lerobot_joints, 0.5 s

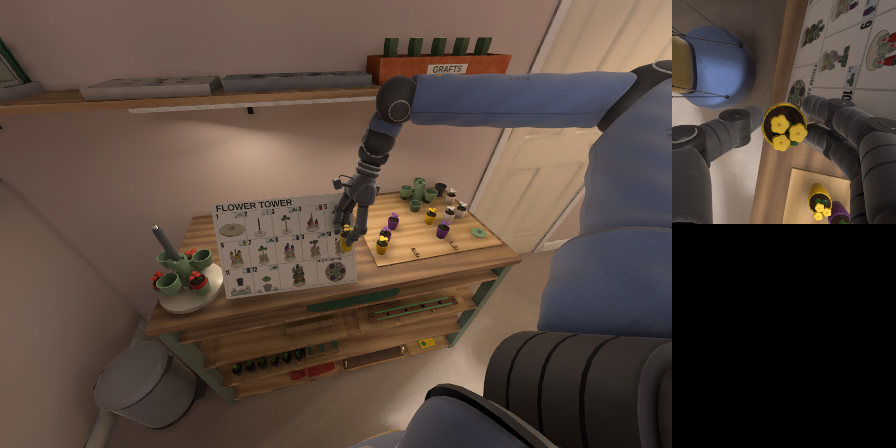R joints 122 64 -113 127 -70 28 164, 569 -278 207, -9 35 -93, 99 -10 -13, 36, tips 0 -30 177, 15 26 178, -15 31 178. Torso joints 601. Base. Head -25 39. Camera 132 -44 648, 70 -32 -63, -42 -91 0
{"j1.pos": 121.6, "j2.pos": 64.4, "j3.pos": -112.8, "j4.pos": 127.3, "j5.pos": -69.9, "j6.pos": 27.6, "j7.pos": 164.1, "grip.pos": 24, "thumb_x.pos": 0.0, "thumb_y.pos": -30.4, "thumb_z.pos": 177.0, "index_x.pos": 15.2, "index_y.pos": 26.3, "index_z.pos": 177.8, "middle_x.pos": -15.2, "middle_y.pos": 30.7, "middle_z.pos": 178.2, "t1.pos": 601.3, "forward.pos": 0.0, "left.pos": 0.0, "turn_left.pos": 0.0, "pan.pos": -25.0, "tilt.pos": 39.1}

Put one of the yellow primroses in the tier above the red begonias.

{"j1.pos": 117.9, "j2.pos": 51.7, "j3.pos": -110.9, "j4.pos": 124.9, "j5.pos": -61.4, "j6.pos": 27.1, "j7.pos": 166.2, "grip.pos": 15, "thumb_x.pos": 0.0, "thumb_y.pos": -26.1, "thumb_z.pos": 175.7, "index_x.pos": 15.2, "index_y.pos": 26.3, "index_z.pos": 177.8, "middle_x.pos": -15.2, "middle_y.pos": 25.6, "middle_z.pos": 177.2, "t1.pos": 600.3, "forward.pos": 0.0, "left.pos": 0.0, "turn_left.pos": 0.0, "pan.pos": -24.9, "tilt.pos": 39.1}
